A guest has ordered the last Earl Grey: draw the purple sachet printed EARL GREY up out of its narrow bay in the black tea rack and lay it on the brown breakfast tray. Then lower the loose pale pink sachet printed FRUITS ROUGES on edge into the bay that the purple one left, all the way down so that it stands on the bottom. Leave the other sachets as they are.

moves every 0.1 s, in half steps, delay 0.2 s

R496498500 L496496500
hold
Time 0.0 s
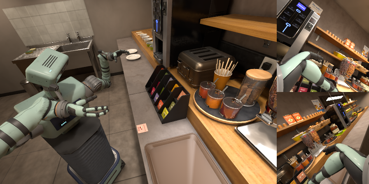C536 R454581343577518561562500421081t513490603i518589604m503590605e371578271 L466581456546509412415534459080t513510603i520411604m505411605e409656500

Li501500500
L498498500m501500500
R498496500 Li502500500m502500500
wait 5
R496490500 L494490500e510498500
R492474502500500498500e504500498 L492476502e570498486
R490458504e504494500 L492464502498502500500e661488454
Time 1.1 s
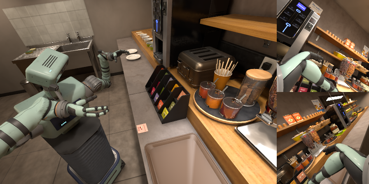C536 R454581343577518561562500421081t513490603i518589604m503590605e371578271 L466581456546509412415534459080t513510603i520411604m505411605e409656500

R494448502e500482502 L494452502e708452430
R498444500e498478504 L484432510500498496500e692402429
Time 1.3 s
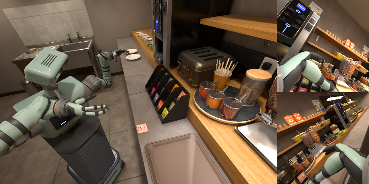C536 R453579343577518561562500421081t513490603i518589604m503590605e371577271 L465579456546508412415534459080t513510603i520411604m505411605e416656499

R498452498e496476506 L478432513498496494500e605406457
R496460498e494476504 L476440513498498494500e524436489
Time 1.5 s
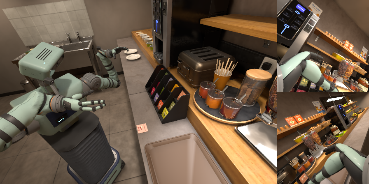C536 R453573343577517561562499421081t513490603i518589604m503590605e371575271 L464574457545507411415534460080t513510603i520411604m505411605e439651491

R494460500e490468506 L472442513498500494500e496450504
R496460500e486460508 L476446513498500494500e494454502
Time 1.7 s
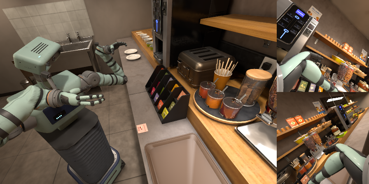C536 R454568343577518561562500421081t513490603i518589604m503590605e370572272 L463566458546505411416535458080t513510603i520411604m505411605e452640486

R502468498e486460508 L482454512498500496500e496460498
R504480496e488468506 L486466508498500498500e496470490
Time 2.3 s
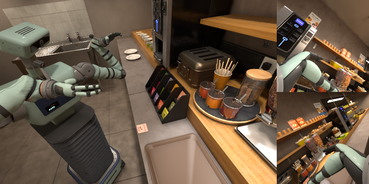C536 R454559343577518561562500422081t513490603i518589604m503590605e366561274 L457552462546500411418538457080t513510603i520411604m505411605e450628486

hold
L504498494502500502500t500498501i500505501m500503500
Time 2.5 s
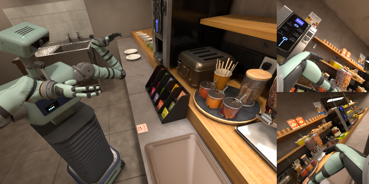C536 R454559343577518561562500422081t513490603i518589604m503590605e367561274 L457553462546501411418538457080t513510603i520411604m505411605e450628486

L514502486506502506500t500492501i500511501m500508500
R496496498 L531508475512504510500t500488501i500514501m500512500
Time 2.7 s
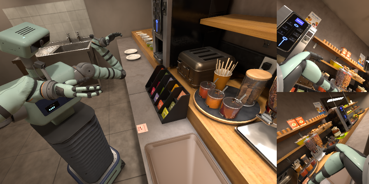C536 R454559343577518561562500422081t513490603i518589604m503590605e367561274 L457553462546501411418538457080t513510603i520411604m505411605e450628486

L545516463520502515500t500489501i500511500m500512500e510500488
L559526452526500519500t500491500i500511500m500512500e512500486
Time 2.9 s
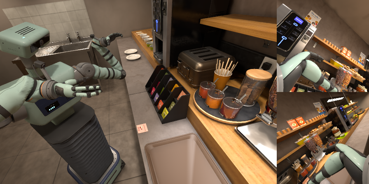C536 R454559343577518561562500421081t513490603i518589604m503590605e367561274 L459553460546504411417537459080t513508604i520417605m505414605e450628486

L570536444529500521500t500495499i500511500m500512500e510502486
L572546440533498523500t500497498i500511500m500512500e510502488
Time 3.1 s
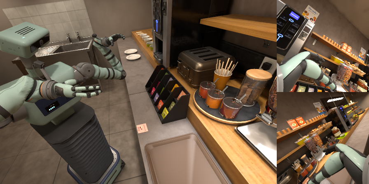C536 R454559343577518561562500421081t513490603i518589604m503590605e366561274 L465556456544513411414535462064t513500606i520426606m505422605e451628484

L572552440537494523500t500492500i500512500m500512500e510500488
L568558442538492519500t500489500i500506500m500512500
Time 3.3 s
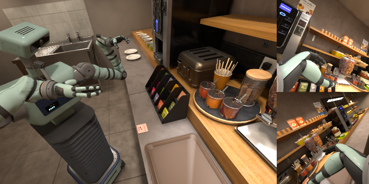C536 R454559343577518561562500421081t513490603i518589604m503590605e366561274 L473561450542526413411532467052t513495605i520432606m505430605e452628483

L563566446540490517500t500489500i500506500m500505500e500506496
L563574452542488515500t500489500m500504500e498508496
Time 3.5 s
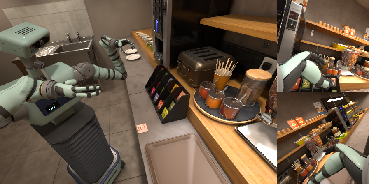C536 R454559343577518561562500421081t513490603i518589604m503590605e366561274 L481567444540542419409528469042t513493605i520439606m505437605e453628482

L559580456542488513500t500498499i500503499m500503499e496508496
L557584462544488513500t501488497i499508498m500509498e496510494
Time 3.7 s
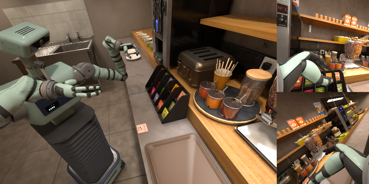C536 R454559343577518561562500421081t513490603i518589604m503590605e366561274 L489575438540556427408526470030t513485605i520443606m505443605e454629481

L555588469546488511500t500496500i500501500m500501500e500518482
L551592477548490507500t500491498i500503499m500502499e499530470
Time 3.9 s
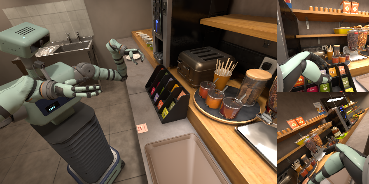C536 R454559343577518561562500421081t513490603i518589604m503590605e366561274 L496585433539569439408526471023t513481605i520445605m505444605e453630480

L546596483548490507500t501482494i499507497m499507497e495534470
L544600491550492505500t499501501i500497501m500498501e486526484
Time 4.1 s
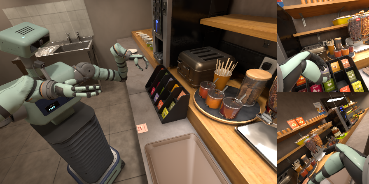C536 R454559343577518561562500421081t513490603i518589604m503590605e366561274 L502596430538580453408527471014t513476603i519449605m505449604e453632479

L540600499552492505500
L532592507546494503500i501494502e482514504
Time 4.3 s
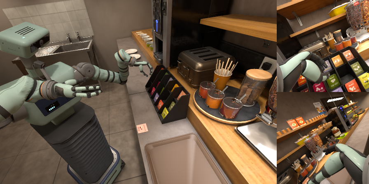C536 R454559343577518561562500421081t513490603i518589604m503590605e366561274 L508607429537588470408529473006t513469602i519451604m505450603e452635475

L524582511536498503500e480512509
L516570506522500501500m500499500e480506517
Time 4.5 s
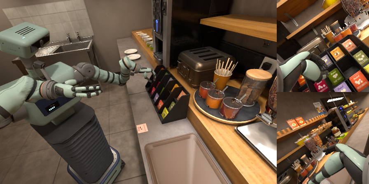C536 R454559342577518561562500421081t513490603i518589604m503590605e366561274 L513619429535593489408532476011t513471603i519448605m505448605e451637475

L508558504e479502519
L502540502502500500500e486502516
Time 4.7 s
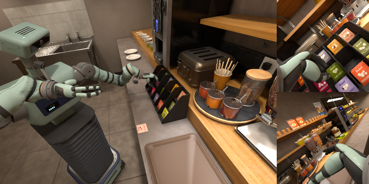C536 R454559343577518561562500421081t513490603i518589604m503590605e366561274 L516628431534594503408533480016t512475604i520446606m505446605e448639476

L498522502
L498508500
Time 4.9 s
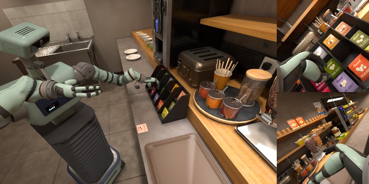C536 R454559343577518561562500421081t513490603i518589604m503590605e366561274 L517635431534594506408534481017t512476605i520446605m505446605e446639479

hold
hold
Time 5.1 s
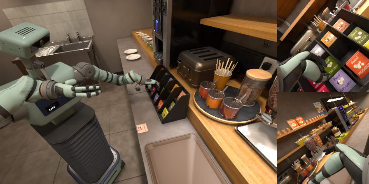C536 R454559343577518561562500421081t513490603i518589604m503590605e366561274 L518639431533594507408534481017t512476605i520446605m505445605e445639480

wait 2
L496494500
L496492500
hold
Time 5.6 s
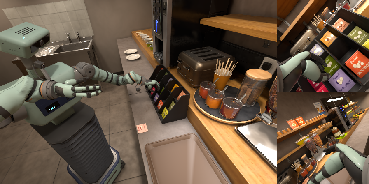C536 R454559343577518561562500421081t513490603i518589604m503590605e366561274 L518639431533594506408534481017t512476605i520446605m505445605e445640480

hold
L500506502
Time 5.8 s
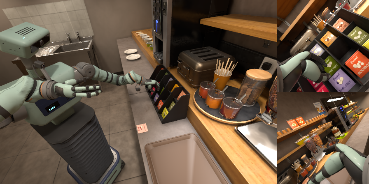C536 R454559343577518561562500421081t513490603i518589604m503590605e366561274 L517639431533594506408534481017t512476605i520446605m505445605e445640480

L506518502
L512528504
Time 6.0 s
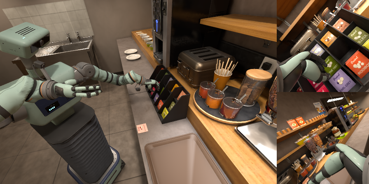C536 R454559343577518561562500421081t513490603i518589604m503590605e366561274 L517638431533594506408534481017t512476605i520446605m505445605e445640480

L512532506
L510530504500498498500
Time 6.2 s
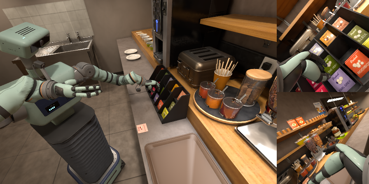C536 R454559343577518561562500421081t513490603i518589604m503590605e366561274 L518641432533594506408534481017t512476605i520446605m505445605e444640481

L506524502
L502522502
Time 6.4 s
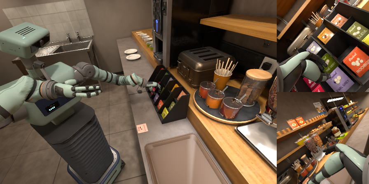C536 R454559343577518561562500421081t513490603i518589604m503590605e366561274 L520645432533594507408534481017t512476605i520446605m505445605e443640482

L498520500e496496508
L498516500e498496506
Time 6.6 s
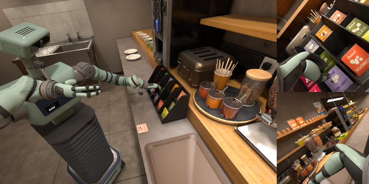C536 R454559343577518561562500421081t513490603i518589604m503590605e366561274 L521648433534594507408535480017t512476605i520446605m505445605e442640482

L498512500
L498506500
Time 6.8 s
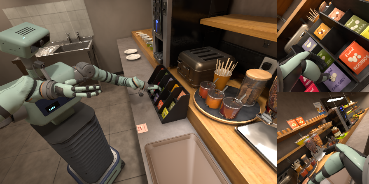C536 R454559343577518561562500421081t513490603i518589604m503590605e366561274 L521651433534594507408535480017t512476605i520446605m505445605e442640483

hold
L498496500
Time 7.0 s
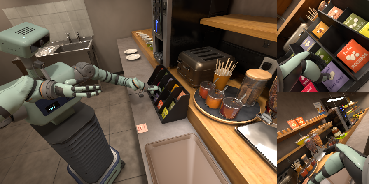C536 R454559343577518561562500421081t513490603i518589604m503590605e366561274 L521653433534594507408535480017t512476605i520446605m505445605e441640483

Lt501496500i500503500m500503500
Lt501494500i500506500m500505500
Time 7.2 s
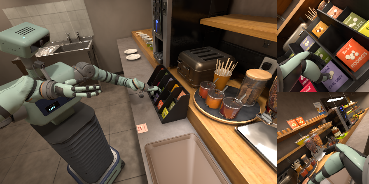C536 R454559343577518561562500421081t513490603i518589604m503590605e366561274 L521653433534594507408535480017t512476605i520446605m505445605e441640483

Lm500505500
Lt500495500i500504500m500505500
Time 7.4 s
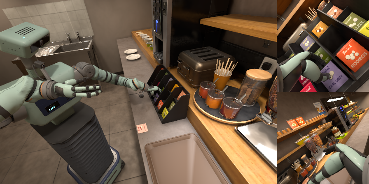C536 R454559343577518561562500421081t513490603i518589604m503590605e366561274 L522653433534594507408535480016t512475605i520446606m505446605e441640483

Lt500495500i500500499m500500499
Lt500495500m500499499
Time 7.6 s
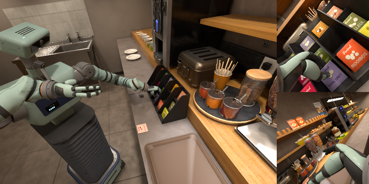C536 R454559343577518561562500421081t513490603i518589604m503590605e366561274 L522653433534594507408535480009t513471605i520449606m505449606e441640483

Lt500495499
Lt500494500
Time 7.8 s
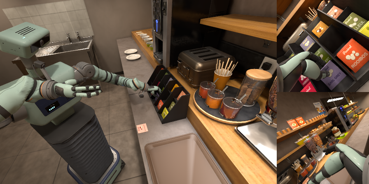C536 R454559343577518561562500421081t513490603i518589604m503590605e366561274 L522653433534594507408535480006t513469605i520450606m505449606e441640483

hold
Lt500493499i499500500
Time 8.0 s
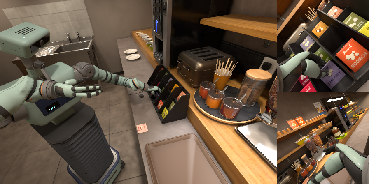C536 R454559343577518561562500421081t513490603i518589604m503590605e366561274 L522653433534594507408535481005t513466605i520448605m505448605e441640483

Lt500495498i499502500m500502500
Lt500493498i499504499m500504499
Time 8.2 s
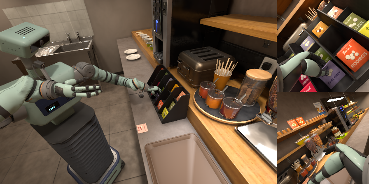C536 R454559343577518561562500421081t513490603i518589604m503590605e366561274 L521653433534594507408535481005t513466606i521448605m505447605e441640483

hold
Li500504499
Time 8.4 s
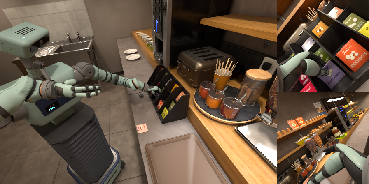C536 R454559343577518561562500421081t513490603i518589604m503590605e366561274 L521653433534594507408535481005t512465606i520447606m505447606e441640483

Lt501493498
Lm500504499
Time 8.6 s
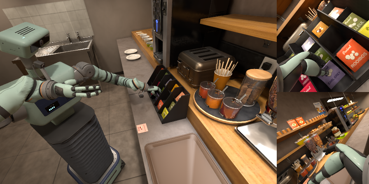C536 R454559343577518561562500421081t513490603i518589604m503590605e366561274 L521653433534594507408535480005t512465606i520448605m506448606e441640483

hold
hold
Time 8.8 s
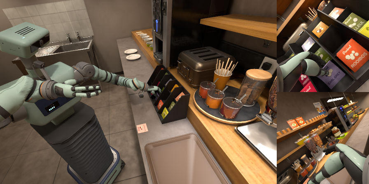C536 R454559343577518561562500421081t513490603i518589604m503590605e366561274 L521653433534594507408535480004t512465606i520448606m506448606e441640483

L498492500t501493498
L498486500500500502500
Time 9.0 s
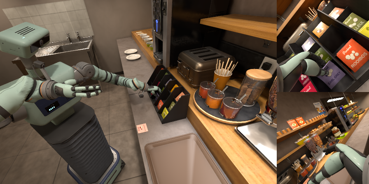C536 R454559343577518561562500421081t513490603i518589604m503590605e366561274 L521653433534594507408535480004t512465606i520448606m506448606e441640483

L498480500
L496478500
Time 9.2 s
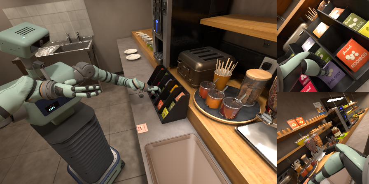C536 R454559342577518561562500421081t513490603i518589604m503590605e366561274 L521653433534594507408534480004t513465606i520448606m506448606e441640483

L494476500500500500500
L492472498500502502500
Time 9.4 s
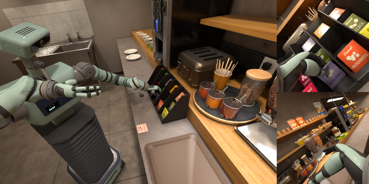C536 R454559343577518561562500421081t513490603i518589604m503590605e366561274 L521651433533594507408533480004t513466606i520449606m506449606e442640482

L488470498
L486468496500500502500
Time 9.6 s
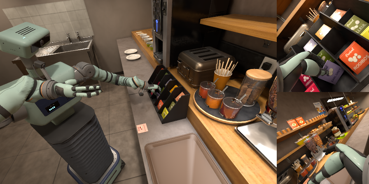C536 R454559343577518561562500421081t513490603i518589604m503590605e366561274 L521649433533594507408533480000t512464605i520451605m506451605e442640482

L484466494500498504500
L480464491500500504500e514502482
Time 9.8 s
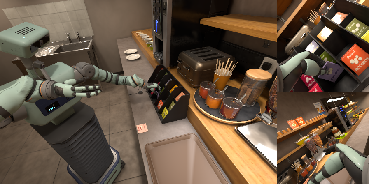C536 R454559343577518561562500421081t513490603i518589604m503590605e366561274 L520646432532595506407533481000t513462605i520451605m506451605e443639482

L476462485498500506500e517504476
L472460481498500510500e521508463
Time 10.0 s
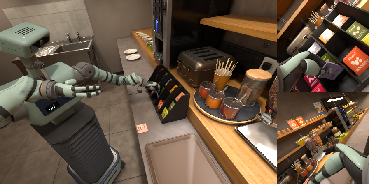C536 R454559343577518561562500421081t513490603i518589604m503590605e366561274 L519643432531595506407531481000t513462605i520451605m506450605e444640480

L478470483500500508500e519510464
L486482490500500504500
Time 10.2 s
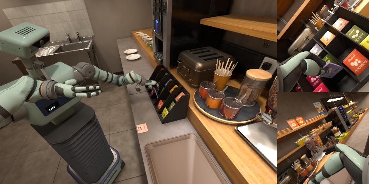C536 R454559343577518561562500421081t513490603i518589604m503590605e366561274 L516639430529596506406529481000t513462605i520451605m506450605e445640478

L492490496
L496494500500500502500
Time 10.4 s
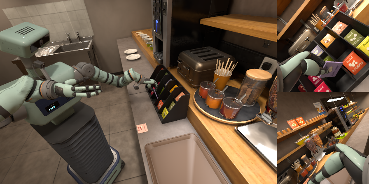C536 R454559343577518561562500421081t513490603i518589604m503590605e366561274 L514636428526597505405526481000t513462605i520451605m506450605e447641474

hold
hold
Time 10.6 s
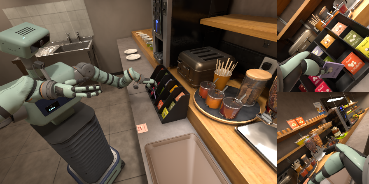C536 R454559342577518561562500421081t513490603i518589604m503590605e366561274 L513635428525597505405525481000t512462605i520451605m506450605e448642473

hold
hold
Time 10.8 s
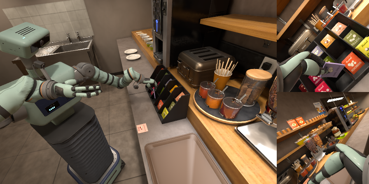C536 R454559343577518561562500421081t513490603i518589604m503590605e366561274 L513635428524597505405525481000t513462605i520451605m506450606e448642472

hold
hold
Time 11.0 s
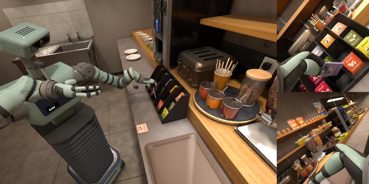C536 R454559343577518561562500421081t513490603i518589604m503590605e366561274 L513635428524597505405525481000t513462605i520451605m506450606e448642472

hold
hold
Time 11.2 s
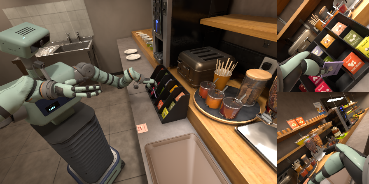C536 R454559342577518561562500421081t513490603i518589604m503590605e366561274 L513635428524597505405525481000t513462605i520451605m506450606e448642472

hold
hold
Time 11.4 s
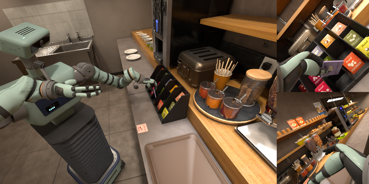C536 R454559343577518561562500421081t513490603i518589604m503590605e366561274 L513635428524597505405525481000t513462605i520451605m506450606e448642472

hold
hold
